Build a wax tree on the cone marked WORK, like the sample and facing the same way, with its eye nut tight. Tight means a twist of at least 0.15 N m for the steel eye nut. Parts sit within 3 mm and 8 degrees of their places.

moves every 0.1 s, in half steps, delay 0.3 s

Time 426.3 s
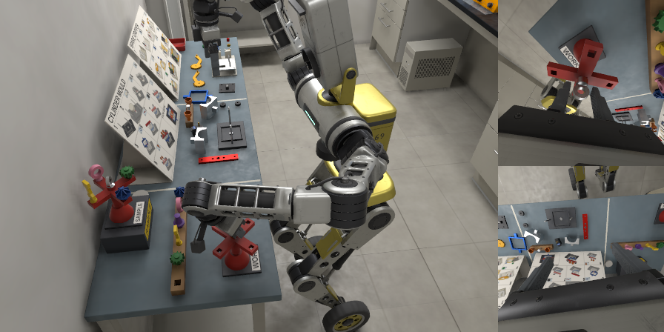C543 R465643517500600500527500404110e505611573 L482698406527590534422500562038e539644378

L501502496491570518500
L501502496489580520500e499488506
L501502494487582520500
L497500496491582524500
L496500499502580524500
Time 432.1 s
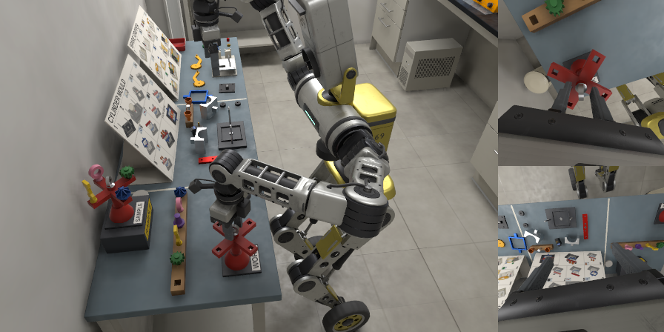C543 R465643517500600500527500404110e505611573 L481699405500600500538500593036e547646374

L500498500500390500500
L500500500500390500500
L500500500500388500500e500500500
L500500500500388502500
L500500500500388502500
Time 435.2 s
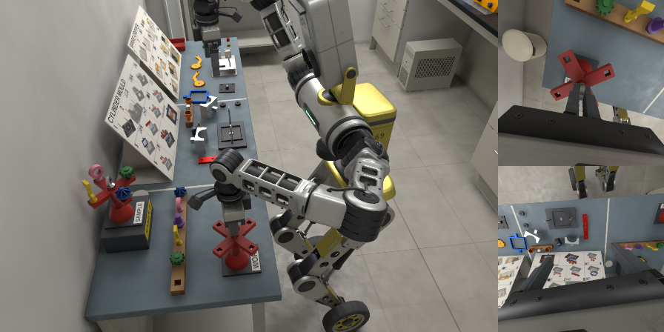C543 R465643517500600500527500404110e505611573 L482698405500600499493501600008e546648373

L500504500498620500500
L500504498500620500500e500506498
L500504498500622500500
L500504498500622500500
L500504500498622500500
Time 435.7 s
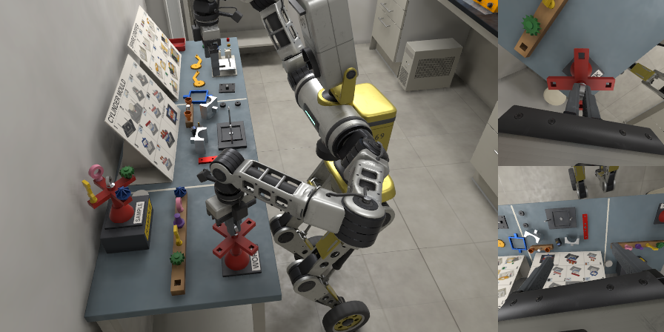C543 R465643517500600500527500404110e505611573 L482698405499600499586501551008e546651372

L500504500498622500500
L500504498500622500500e496504501
L500504498500620498500
L500504500498620500500
L500504500498622500500
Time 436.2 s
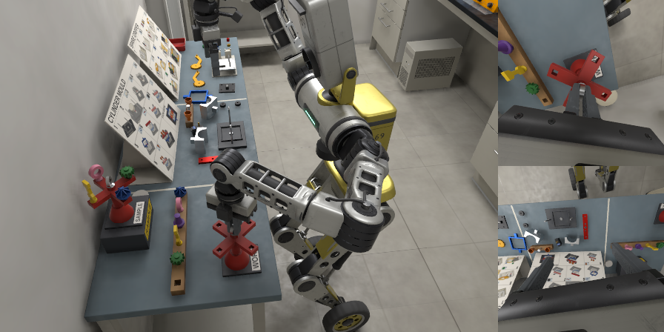C543 R465643517500600500527500404110e505611573 L482698405499600500584500446008e545654372

L500504498500616500500e496506501
L498504498500588498500
L500504500498558500528
L500502500498530500500
hold
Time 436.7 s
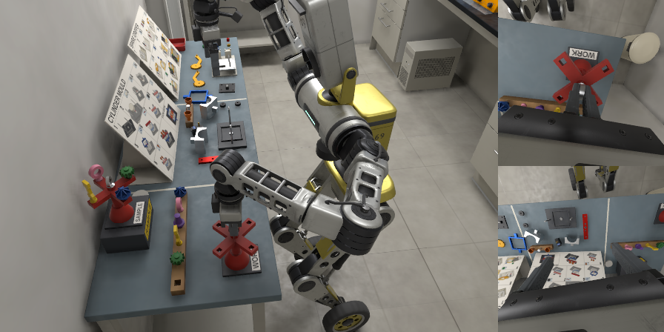C543 R465643517500600500527500404110e505611573 L482698405500600500493500400008e545655371

hold
L500500500500494500500
L500500500500464500500
L500500500500428500500
L500500500500404502500e504490501
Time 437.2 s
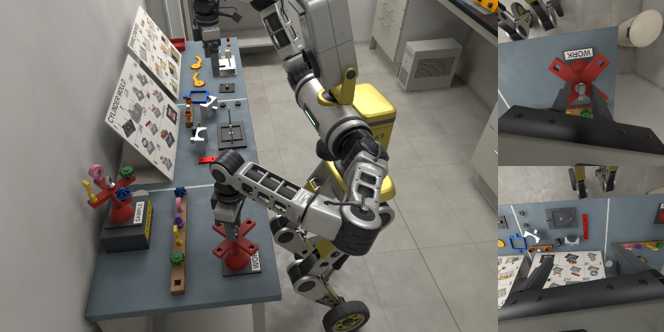C543 R465643517500600500527500404110e505611573 L482699405500600499475499403036e544656371

L500500500500394502500
L500500500502390502500
L500500500502388500500
L500500500502388500500e502490502
L500500500500388500500
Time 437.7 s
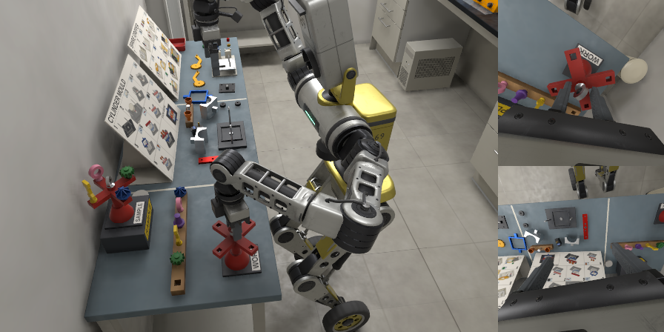C543 R465643517500600500527500404110e505611573 L482699405499600499548500413036e545654372

L500500500500388500500
L500502500500388500500e502492502
L500500500500388502500
L500498500500388502500
L500500500500388500500e503488504
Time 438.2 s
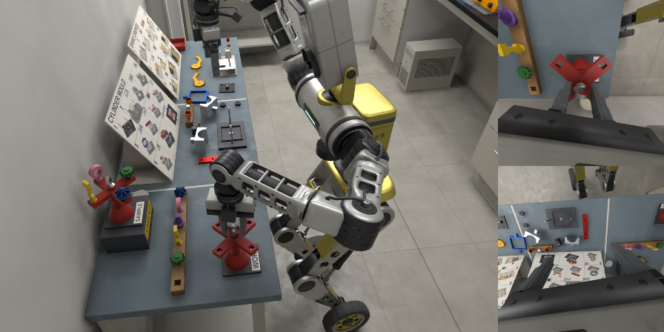C543 R465643517500600500527500404110e505611573 L482699405500600500600500497036e545653372

L500502500502388500500
L500500500500388502500
L500500500500388500500
L500500500500388500500e503486504
L500500500500388500500
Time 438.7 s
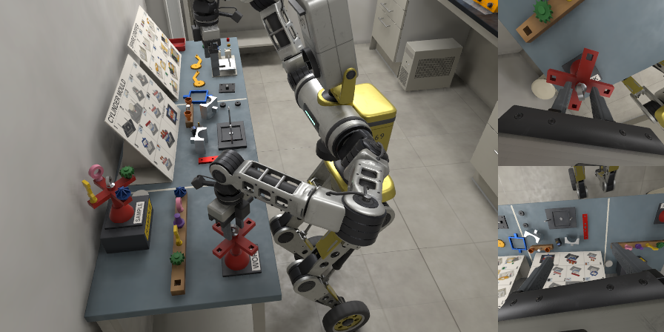C543 R465643517500600500527500404110e505612573 L482699405500600500553500585036e546650373

L500500500500388502500
L500500500500388502500
L500500500500388500500e503486504
L500500500502388500500
L498500500502388500500
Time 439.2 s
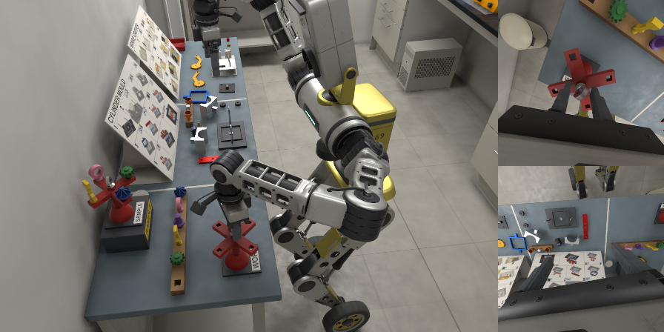C543 R465643517500600500527500404110e505611573 L482699405499600499454500589036e547648373

L500500500500388500500e503486506
L500498500500388500500
L500500500500390500500
L500500500500390500500e503486506
L500500500500392500500
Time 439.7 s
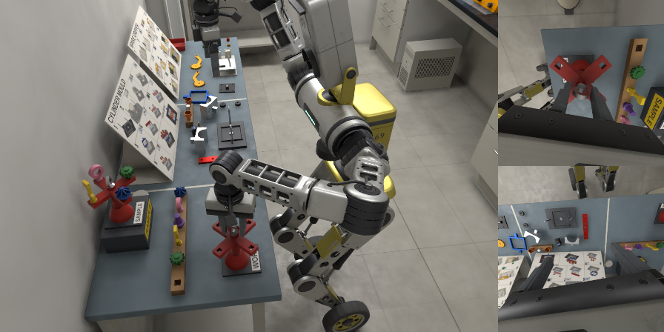C543 R465643517500600500527500404110e505611573 L482699405500600499400500506036e547645374

L500500500500418500500
L500500500500448500464
L500500500500474502500
hold
hold
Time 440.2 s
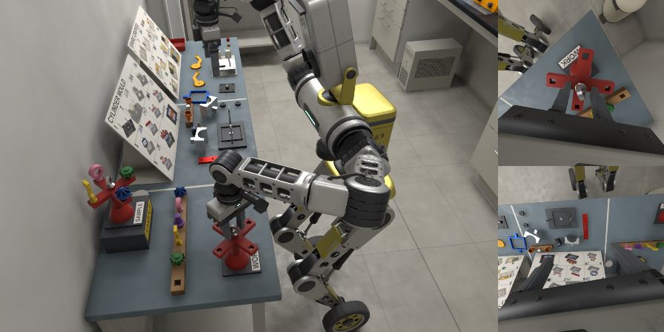C543 R465643517500600500527500404110e505611573 L481699405500600499432500426036e547642376

hold
hold
L500502498500538498500
L500504498500576498500e498506498
L500504500500598500500
L500504500498608500500
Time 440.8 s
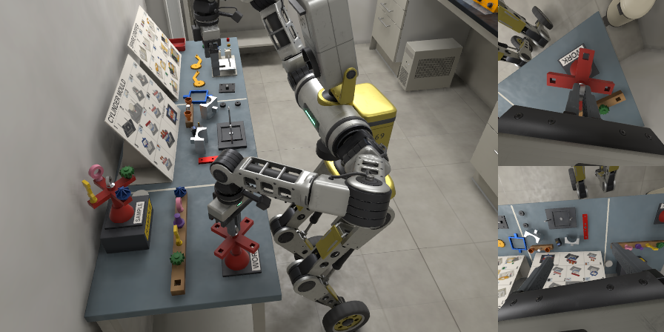C543 R465643517500600500527500404110e505611573 L482698405499600500438499422008e548641376

L500504500498612500500
L500504498498614500500e499508496
L500504498498614500500
L500504498498614500500
L500504498498612500500
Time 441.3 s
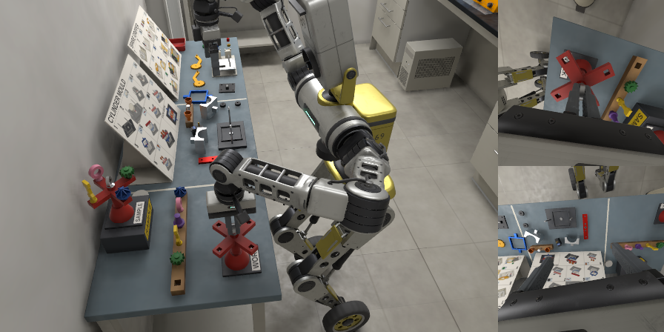C543 R465643517500600500527500404110e505611573 L482698405500600500400500496008e547644374

L500504498500612500500
L500504498498614500500e498508498
L500504500498614500500
L500504500498614500500
L500504498500614500500
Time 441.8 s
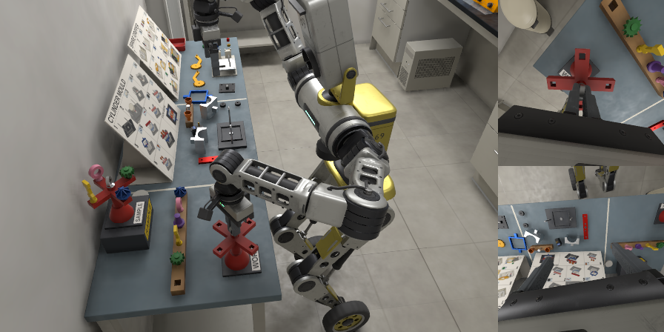C543 R465643517500600500527500404110e505611573 L482699405500600500446500584008e547648373

L500504498500614500500e499510496
L500504500500614500500
L500504500500612500500
L500504500500612500500e500506498
L500504500500614500500
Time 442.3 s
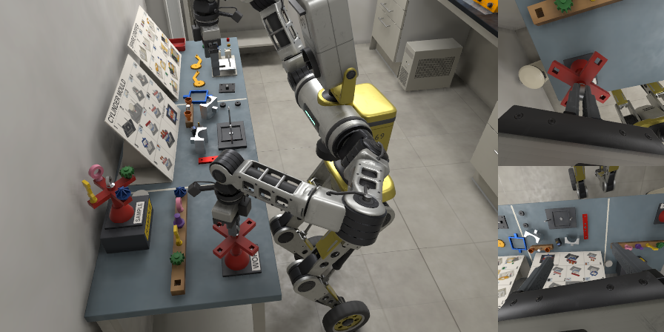C543 R465643517500600500527500404110e505611573 L482699405500600500545500589008e546650373

L500504500500614500500
L500504500500614500500
L500504500500614500500e500508498
L500504500500614498500
L498504500500612498500
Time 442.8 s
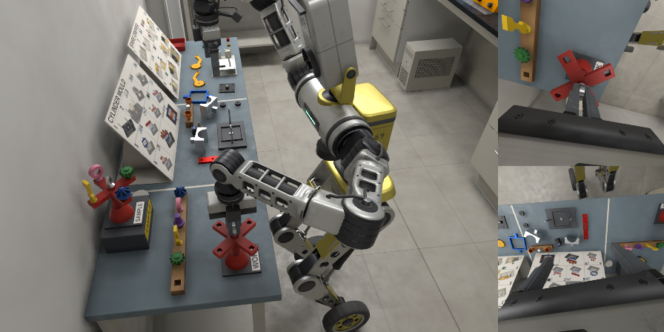C543 R465643517500600500527500404110e505611573 L482699405499600499600501507008e546652372

L500504500500612498500e498508498
L500504500500614500500
L500504500500614500500
L500504500500608498500e498502500
L500504500500584498500
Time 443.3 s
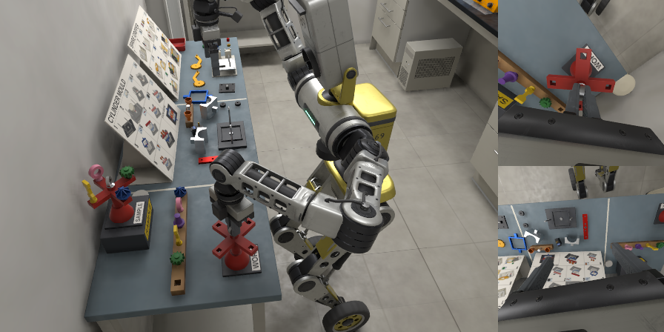C543 R465643517500600500527500404110e505611573 L482699405499600499557500418008e545654372

L500504500500554498528
L500502500500528500500
L500502500
hold
L500500500500494500500
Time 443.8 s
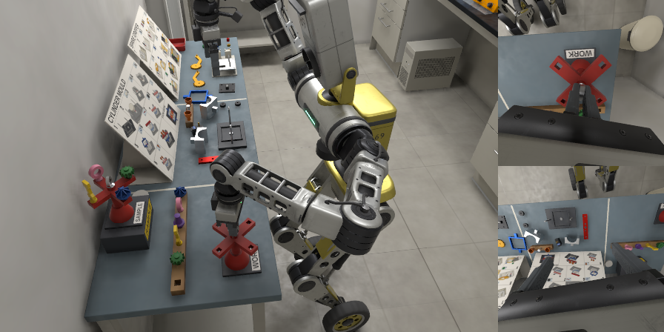C543 R465643517500600500527500404110e505611573 L482699405500600500479500402014e545655371

L500500500500460500500
L500500500500422500500
L500500500500398500500
L500500500500386500500e502490502
L500500500500382500500
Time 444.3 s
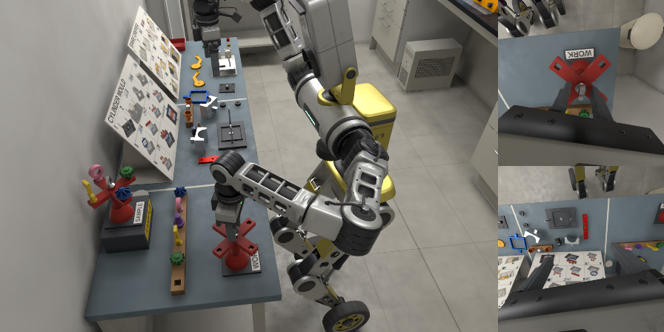C543 R465643517500600500527500404110e505611573 L482699405499600500486500401036e545656371

L500500500502382500500
L500500500502380502500e504490501
L500500500500380502500
L500500500500380500500
L500500500502380500500
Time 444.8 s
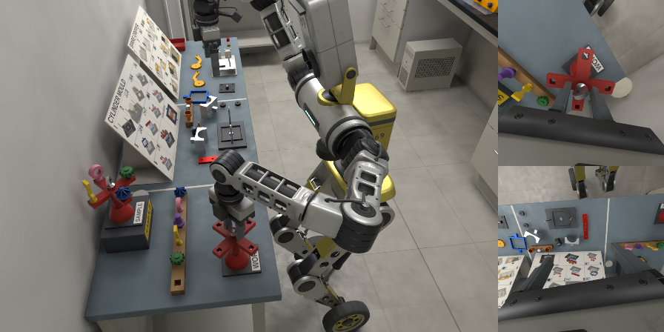C543 R465643517500600500527500404110e505611573 L482699405500600499577500437036e545654372

L500500500500380500500e503488504
L500500500500386500500
L500500500500412502500
L500500500500444502464
L500500500500474500500
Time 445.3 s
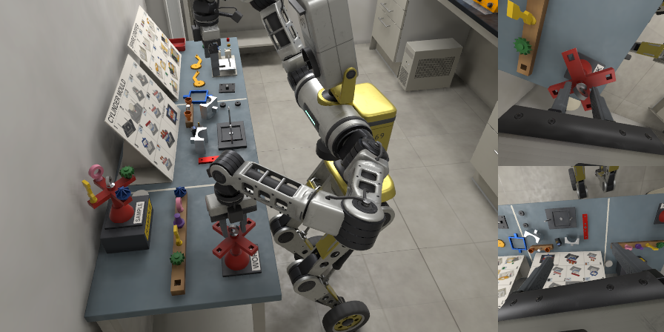C543 R465643517500600500526500404110e505611573 L482699405500600500591500541036e546652372

hold
hold
L500502500500500500500
hold
hold
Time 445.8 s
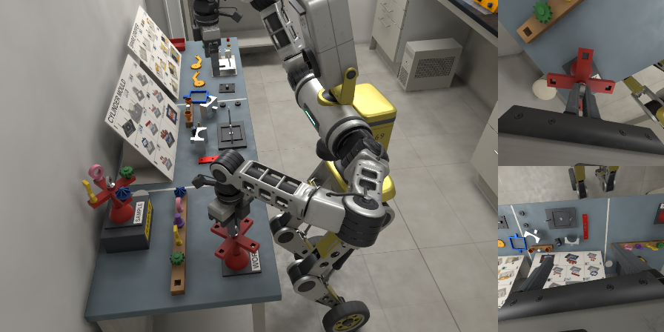C543 R465643517500600500527500404110e505611573 L482699405499600499563501578008e546651372

L500502498500534500500
L500502498500570500500e500500500
L500502500500590498500
L500502500498598498500
L500502500498602500500
L500502498500604500500
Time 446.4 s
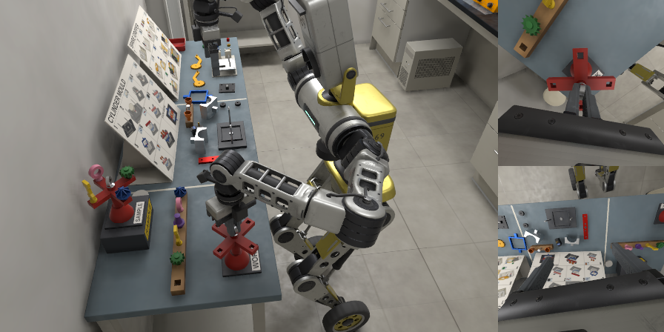C543 R465643517500600500527500404110e505611573 L482699405499600500584501554008e546651372

L500504498500604500500e500506498
L500504498498602500500
L500502500498602500500
L500504500498604500500
L500504498500604500500e498504500
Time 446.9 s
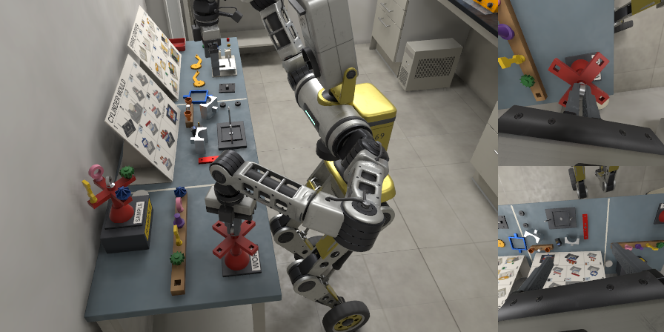C543 R465643517500600500527500404110e505611573 L482699405500600500593500463008e545653372

L500502498500598500500
L500502500498574500500
L500502500498548500528
L500502500498524500500
L498502500500508500500
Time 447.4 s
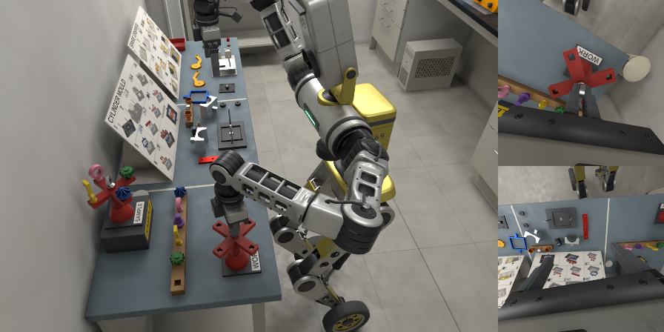C543 R465643517500600500527500404110e505611573 L482699405500600500527500404008e545655371

hold
L500500500500494500500
L500500500500460500500
L500500500500422500500e502490502
L500500500500398500500
